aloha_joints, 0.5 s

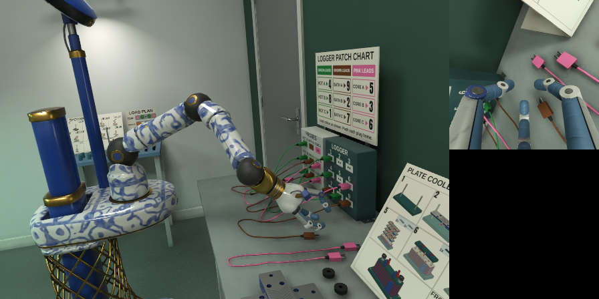R joints 14 61 -47 86 114 54 72, 637 -394 87, 77 -11 -63, -63 8 -77, 40, tips 0 -28 146, 24 14 146, -24 14 146. Torso joints 527. Base. Camera 257 -1191 547, 14 95 -26, 98 -18 -10
[0.251, 1.061, -0.816, 1.504, 1.983, 0.935, 1.259, 0.28, 0.000, -0.028, 0.146, 0.024, 0.014, 0.146, -0.024, 0.014, 0.146, 0.527, 0.000, 0.000, 0.000]

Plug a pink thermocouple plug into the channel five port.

[0.417, 1.155, -0.819, 1.384, 1.962, 0.984, 1.281, 0.28, 0.000, -0.028, 0.146, 0.024, 0.014, 0.146, -0.024, 0.014, 0.146, 0.527, 0.000, 0.000, 0.000]
